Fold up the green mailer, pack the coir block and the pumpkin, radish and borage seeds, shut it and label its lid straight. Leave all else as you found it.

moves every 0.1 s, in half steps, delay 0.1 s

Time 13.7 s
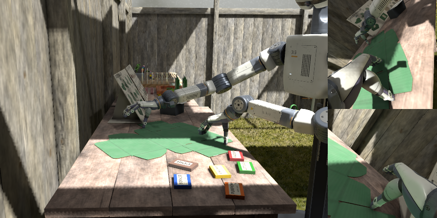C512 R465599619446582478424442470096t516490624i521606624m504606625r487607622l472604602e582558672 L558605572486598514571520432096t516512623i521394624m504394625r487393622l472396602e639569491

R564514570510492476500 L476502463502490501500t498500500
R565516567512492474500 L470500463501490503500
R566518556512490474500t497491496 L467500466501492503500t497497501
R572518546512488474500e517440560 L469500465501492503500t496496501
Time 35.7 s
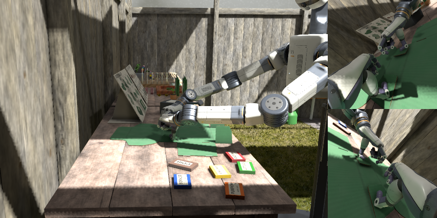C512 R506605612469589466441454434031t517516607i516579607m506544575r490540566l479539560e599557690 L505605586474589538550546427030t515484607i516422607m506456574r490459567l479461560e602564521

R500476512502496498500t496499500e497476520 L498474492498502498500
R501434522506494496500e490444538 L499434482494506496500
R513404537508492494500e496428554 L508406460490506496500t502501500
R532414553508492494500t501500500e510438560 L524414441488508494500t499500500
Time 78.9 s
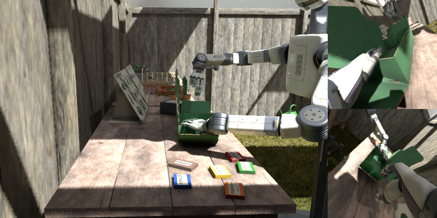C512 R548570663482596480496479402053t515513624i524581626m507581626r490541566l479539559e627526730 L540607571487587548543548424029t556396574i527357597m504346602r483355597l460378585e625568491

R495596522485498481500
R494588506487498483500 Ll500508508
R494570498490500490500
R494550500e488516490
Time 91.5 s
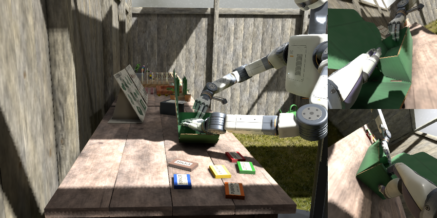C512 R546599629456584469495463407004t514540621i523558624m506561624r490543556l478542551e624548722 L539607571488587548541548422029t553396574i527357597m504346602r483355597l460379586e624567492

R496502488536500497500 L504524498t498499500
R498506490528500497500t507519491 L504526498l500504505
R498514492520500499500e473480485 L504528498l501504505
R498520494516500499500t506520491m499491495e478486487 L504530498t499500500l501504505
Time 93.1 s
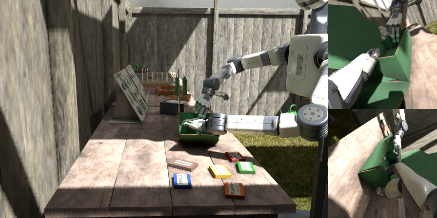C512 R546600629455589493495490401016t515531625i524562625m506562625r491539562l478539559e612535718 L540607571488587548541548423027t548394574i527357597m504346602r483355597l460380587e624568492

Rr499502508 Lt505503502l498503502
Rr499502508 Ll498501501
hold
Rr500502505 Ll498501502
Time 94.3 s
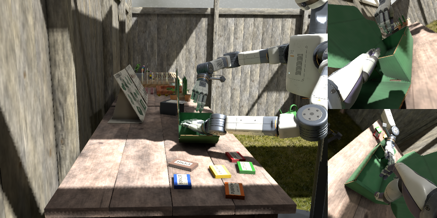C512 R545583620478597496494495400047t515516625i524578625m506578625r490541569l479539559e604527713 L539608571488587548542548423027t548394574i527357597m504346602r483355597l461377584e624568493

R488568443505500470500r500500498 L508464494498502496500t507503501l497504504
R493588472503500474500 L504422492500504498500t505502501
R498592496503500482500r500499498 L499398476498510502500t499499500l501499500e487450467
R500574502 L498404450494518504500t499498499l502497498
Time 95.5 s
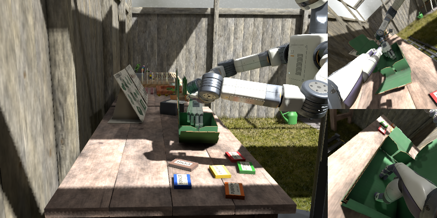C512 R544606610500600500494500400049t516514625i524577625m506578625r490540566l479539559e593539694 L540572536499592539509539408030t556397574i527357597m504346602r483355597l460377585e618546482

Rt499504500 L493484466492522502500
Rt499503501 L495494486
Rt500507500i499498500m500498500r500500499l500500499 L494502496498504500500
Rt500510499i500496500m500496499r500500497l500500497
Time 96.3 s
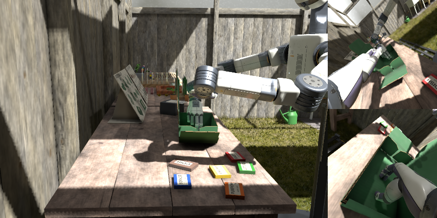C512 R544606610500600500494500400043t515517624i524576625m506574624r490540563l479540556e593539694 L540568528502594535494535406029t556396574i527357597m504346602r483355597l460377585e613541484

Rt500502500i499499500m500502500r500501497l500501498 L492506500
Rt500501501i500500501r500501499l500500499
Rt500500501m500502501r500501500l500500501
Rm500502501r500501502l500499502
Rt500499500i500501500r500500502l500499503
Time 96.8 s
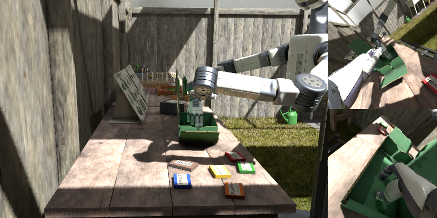C512 R544606610500600500494500400042t515519624i524576625m506575624r490540560l479541554e593539694 L540568528502594535494535406029t556396574i527357597m504346602r483355597l460377585e612541484

Rr500500502
Rr500500502 Lt510508504i500504505m500502502r500501502
Rl501500501 Lt523532520i499514514m501513511r500520515l500508507
Lt515562538i498529523m502530519r504573519l506541519
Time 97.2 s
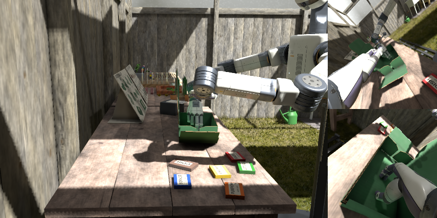C512 R544606610500600499494499400043t515518623i524576625m506576625r490541563l478539557e593539694 L540568528502594535494535406031t561400576i526359599m504348604r483356599l460378585e612541484

Lt481585546i498530521m502536519r507599485l515575502
Lt446584532i499520512m501532511r506576455l517570472
Lt449558513i499512506m500519504r504533451l506542461
Lt465531499l505511471
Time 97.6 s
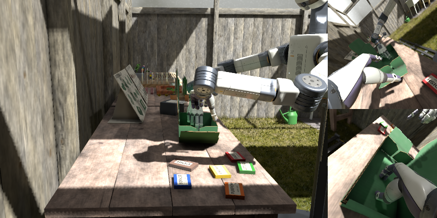C512 R544606610499600499494499400043t515518623i524576625m506576625r490541564l479539558e593539694 L540568528502594535494535406088t540492626i524390623m506389625r489458581l473458580e612541484

Lt486513497r500501491l504501489
L496504500t492495499i500505501m500507500l502500495
Rt500499501l500500501 L496510492t496485501i500514501m500513500r500500499
Rr500499501 L495518484i500514501m500513501
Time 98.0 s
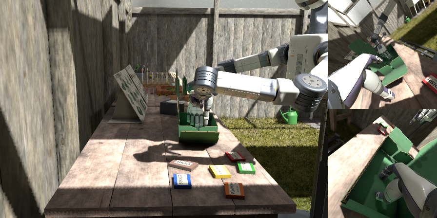C512 R544606610499600499494499400043t515518623i524576625m506576625r490541564l479539558e593539694 L540569528502594535494535406094t516507624i524398625m506397625r490460566l479462561e612541484

L495526474t499488500i500512500m500513500
L493532468t500489500i500511500m500512500
L493538468t500496500i500510500m500511500
L495542472t500496500i500504500m500505500
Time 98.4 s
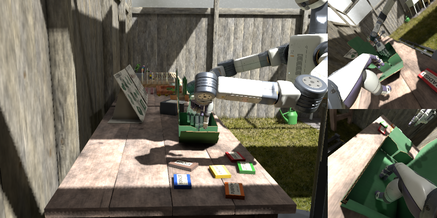C512 R544606610499600500494500400043t515519624i524576625m506576625r490540565l479539558e593539694 L539573522502594535494535406061t515490625i524415626m506414625r490460566l479461560e613542484

L495546480m500501500
L495548484t501489499i500504500m500504499r500500498l500499498
L494552490t500498500i500502500m500502500r500499500l500500499
L496552496t500491499i500506499m500506499r500500499l500499498
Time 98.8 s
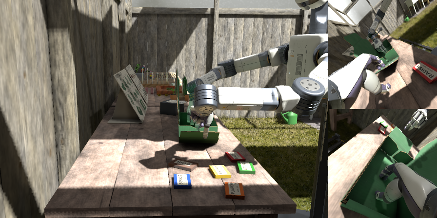C512 R544606610499600500494500400043t515519624i524576625m506576625r490540565l479539558e593539694 L539582518502594535494535406050t515484624i524419626m506419625r490460565l479461559e612544486

L496552500t500504500i500499499m500499500r500500501l500500501
L496550500t500504500i500498500
L496548500r500500501
L496542500e496506508
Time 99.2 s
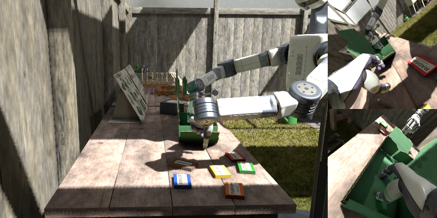C512 R544606610499600500494500400043t515519624i524576625m506576625r490540565l479539558e593539694 L539592518502594535494535406051t515486624i524419625m506419625r490460566l478461560e612547488

L496534502
L494526500
hold
L496506500
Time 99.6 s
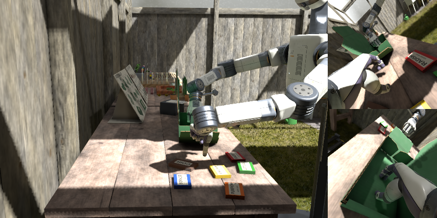C512 R544606610499600500494500400043t515519624i524576625m506576625r490540565l479539558e593539694 L539598518502594535494535406053t515487624i524419625m506419625r490460566l478461560e610549490

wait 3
L496504500
L496502502
L497494518
L499484534
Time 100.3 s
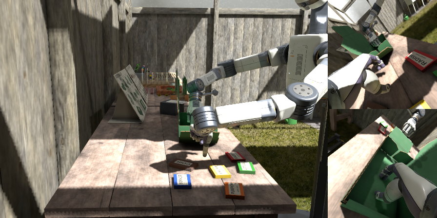C512 R544606610499600500494500400043t515519624i524576625m506576625r490540565l479539558e593539694 L539598518502594534494535406053t515487624i524419625m506419625r490460566l478461560e610549490

L500480550
L500480558502498498500
L499486566504500498500
L499494568506500500500
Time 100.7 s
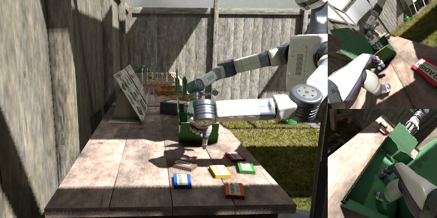C512 R544606610499600500494500400043t515519624i524576625m506576625r490540565l479539558e593539694 L540593528502594535495535406053t515487624i524419625m506419625r490460566l478461560e613550489

L501504568508500500500e504516506
L499508566510500498500e502516510
Re502504500 L499510566514500499500e499520516
L499506568518500499500
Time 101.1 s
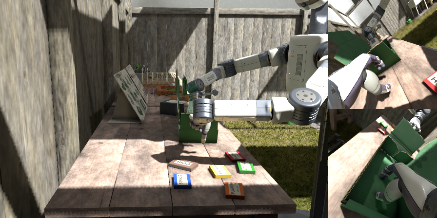C512 R544606610499600500494500400043t515519624i524576625m506576625r490540565l479539558e593539694 L541593540502592539495539408053t515487624i524419625m506419625r490460566l478461560e613553490

L499502564524500499500m500500501
L500498556528500497500
L498494544532500497500
L499490536534500497500
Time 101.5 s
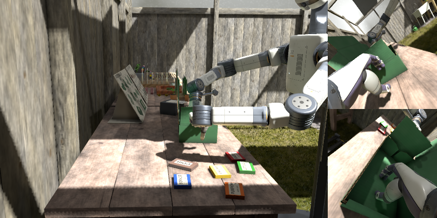C512 R544606610499600500494500400043t516519624i524576625m506576625r490540565l479539558e593538694 L541593554503585553495553416053t515488624i524419625m506420625r490460566l478461560e613559495

L498486540530500497500
L500484552520500499500m501497500
L499486564504500500500i501493501e496506510
L501496568488500500500t500499500
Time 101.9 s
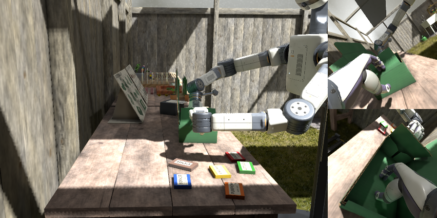C512 R544606609499600500494500400043t516518624i524575625m506575625r490540565l479539558e593538694 L542588563503572570496570428049t515488624i523425625m506422625r490460566l478461560e614564499

L498512550474500501500i501494501
L497524528466500501500i500499500
L496526512464500501500t500492500i499505500m499504500r500500499l501500499
L498524508468500501500r500500498l501500498
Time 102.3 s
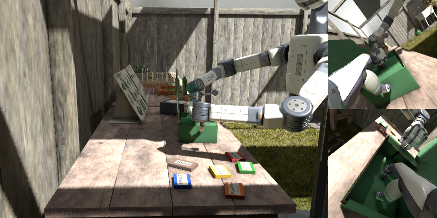C512 R544606610499600500494500400043t516519624i524576625m506576625r490540565l479539558e593538694 L542589571503581559495559419054t515487624i524418626m507418625r490460566l478461560e612562499

L496522504472500501500
L496524504474500501500m500504499r500500498l500500498
L496524502476500501500m500504499
L496518500480500501500
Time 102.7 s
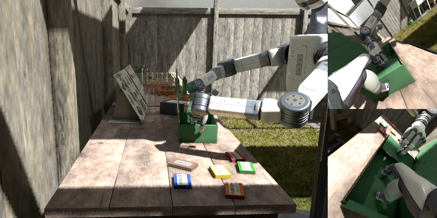C512 R544606610499600500494500400043t515519624i524576625m506576625r490540565l479539558e593538694 L542593571502592539495539408047t515483624i523421626m506421625r490460564l479461558e610558498

L496514498486500499500t501495499i500505499m500505499
hold
Lt500495499i500505499m500505500
hold
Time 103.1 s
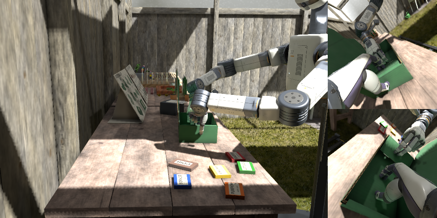C512 R544606610499600500494500400043t516519624i524576625m506576625r490540565l479539558e593538694 L542595571501595532495532405042t515481624i524423625m506423624r490460563l479461557e609556498

hold
Lt500495500
L496506500
hold
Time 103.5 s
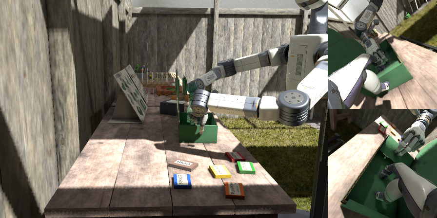C512 R544606610499600500494500400043t516519624i524576625m506576625r490540565l479539558e593538694 L542595571501595532495532405040t515480624i524425625m506424625r490460563l479461557e609556498

L496506502496500504500
L498506502489498514500
L500506500485496521500
L500508500483494523500t500495499i500504500m500504499r500499499e515486471
L500510500481494523500
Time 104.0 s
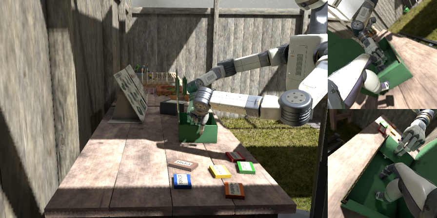C512 R544606610499600500494500400043t516519624i524576625m506576625r490540565l479539558e593538694 L542595570493596526494525403039t515479624i524425625m506425625r490460563l479461557e610556495

L500512498479496523500t500495500i500504500m500504500
L500512498479498525500t500496500
L498514498479498525500i500504500m500502500
L498516498479498525500t500497500i500505500m500502500
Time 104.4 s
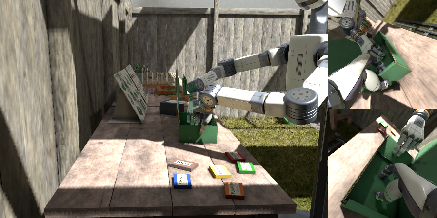C512 R544606610499600500494500400043t516519624i524576625m506576625r490540565l479539558e593538694 L543596570476596512493511401031t515475624i524428625m506429625r490459562l479461557e613553491

L500520498477498527500t500496500m500503500
L498518498479500523500t501496500
Lt501495499i500503499m500503499
L496508496500500502500t501494498i500504499m500503499
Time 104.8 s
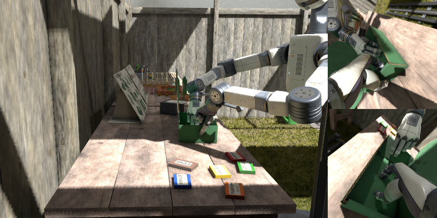C512 R544606610499600500494500400043t515519624i524576625m506576625r490540565l479539558e593538694 L543598569459591498494495400025t515472624i524431625m506432625r490459562l479461557e614552488

L496508496510500498500t501493498i499505499m500504499l500499499
L494508494518500499500r500500499
L494506494522500499500t501493499i499505500m500503500
L494506494524498497500t501492498i500505499m500503499l500500499
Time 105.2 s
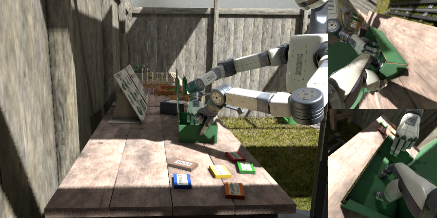C512 R544606610499600500494500400043t516519624i524576625m506576625r490540565l479539558e593538694 L543598569457590503494500400020t515469623i523433625m506435624r490459562l478460556e616553487

L494506494526500497500t502491498i500507499m500504499r500500499
L494506494526500497500t502490497i499508498m500506498
L494506494524500497500t503489497i499508498m499507497r500500499l501500499
L494506496520500497500t503489497i499509498m499508497
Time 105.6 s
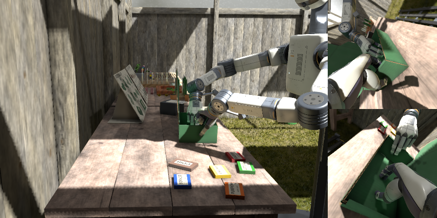C512 R544606610499600500494500400043t516519624i524576625m506576625r490540565l479539558e593538694 L543598568458589518494517402017t514467623i524434625m507435625r490459561l478460555e621556485

L494504496520500497500t504488497m499509497r500499499
L494504498520500499500i498510497l500499499
L494504496522500499500t504486496i498511497m500511496r499499499
L494504496520500499500
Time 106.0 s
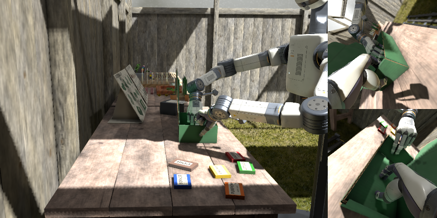C512 R544606610499600500494500400043t516519624i524576625m506576625r490540565l479539558e593538694 L543599568459587528494528404016t514466622i524435625m506435625r490459560l479460555e624560485

L494504498518500499500t505484495m499512494r500500499l500500499
L494504498516500499500i498512496m499513494r500500499e508512502
L494504498514500499500t506483494m499514493r500500498
L494504500510500498500
